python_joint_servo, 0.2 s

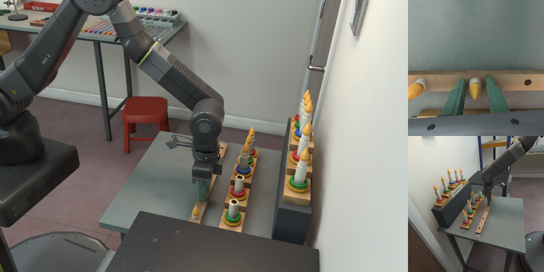R joints 76 53 76 0 51 1, 133 -564 33, 1 0 -100, 98 22 1, 30. Torso joints 420. Base. Camera -545 -816 680, 78 30 -54, 38 -93 4
arm.servo_j([1.329, 0.921, 1.319, 0.007, 0.898, 0.019])
arm.gripper.move(0.030)
torso.move(0.420)
base.move(0.000, 0.000, 0.000)

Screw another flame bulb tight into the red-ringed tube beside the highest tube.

arm.servo_j([1.325, 0.922, 1.319, -0.003, 0.902, 0.020])
arm.gripper.move(0.015)
